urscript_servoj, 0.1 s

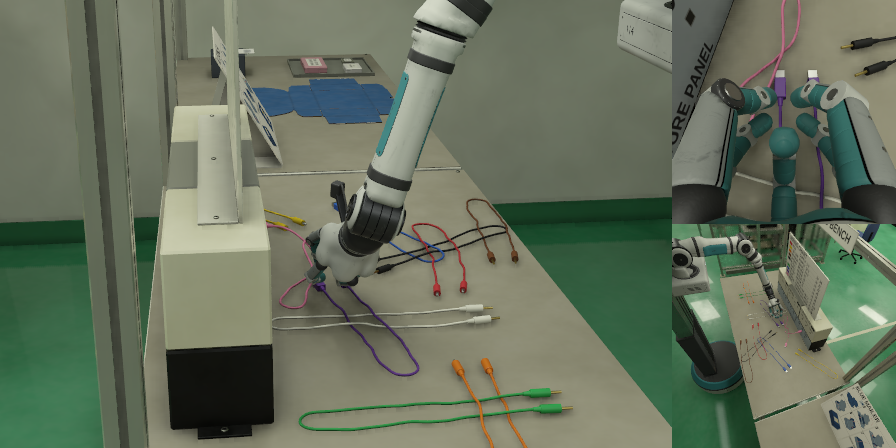R joints -9 85 75 -77 51 -61, 621 -100 53, 16 -74 -65, -68 39 -61, 28, tips 0 -25 147, 23 -8 147, 12 17 146, 13 -17 93, -19 -6 146. Torso joints 970. Base. Camera 814 1445 716, -12 -93 -35, -99 13 0
servoj([-0.1612, 1.4901, 1.3132, -1.3386, 0.8891, -1.0630])
rq_move(209)
set_thumb([0.000, -0.025, 0.147])
set_index([0.023, -0.008, 0.147])
set_middle([0.012, 0.017, 0.146])
set_ring([0.013, -0.017, 0.093])
set_little([-0.019, -0.006, 0.146])
set_torso([0.970])
set_base([0.000, 0.000, 0.0000])

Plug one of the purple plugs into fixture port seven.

servoj([-0.1322, 1.5113, 1.2885, -1.3611, 0.8799, -1.0709])
rq_move(210)
set_ring([0.013, -0.017, 0.094])
set_little([-0.019, -0.007, 0.146])
